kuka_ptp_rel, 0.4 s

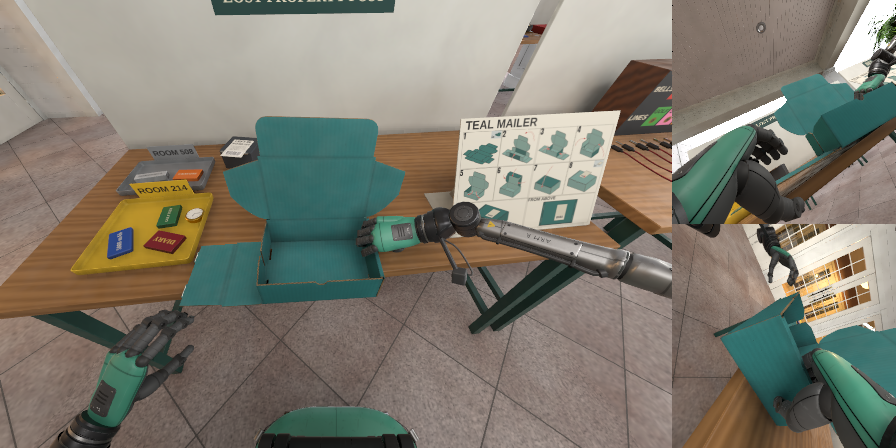R joints 68 57 -83 101 -56 33 79, 491 -83 817, 42 33 -85, -25 94 25, 3, tips 16 41 122, 25 58 125, 3 58 124, -13 58 121, -28 60 109. L joints -46 -1 29 119 139 -58 -119, 285 281 819, 81 -35 -47, -44 17 -88, 60, tips 15 -9 125, 21 -84 125, 4 -84 125, -13 -84 122, -28 -86 109. Torso joints 229. Base. Head 0 39. Camera 143 0 1280, 68 0 -73, 0 -100 0

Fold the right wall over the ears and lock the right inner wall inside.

R: PTP_REL {A1 -0.09, A2 -0.02, A3 0.02, A4 -0.07, A5 0.06, A6 0.00, A7 -0.12}
R: GRIP(0.0)
L: PTP_REL {A1 18.38, A2 1.76, A3 0.64, A4 -30.69, A5 7.10, A6 -18.66, A7 -13.26}
L: GRIP(60.2)
